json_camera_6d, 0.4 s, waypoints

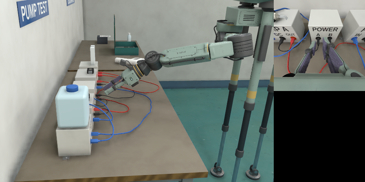R -130 -4 1195, -84 53 11, -11 -36 93, 20. Base. Camera 512, 2 -93 -36
{"arm": {"position": [-0.130, -0.004, 1.195], "rotation": [-0.534, -0.764, -0.362, -0.107, -0.364, 0.925], "gripper": 0.020}, "base": [0.000, 0.000, 0.000]}

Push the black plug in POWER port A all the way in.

{"arm": {"position": [-0.156, 0.031, 1.200], "rotation": [-0.531, -0.765, -0.364, -0.106, -0.366, 0.924], "gripper": 0.020}, "base": [0.000, 0.000, 0.000]}
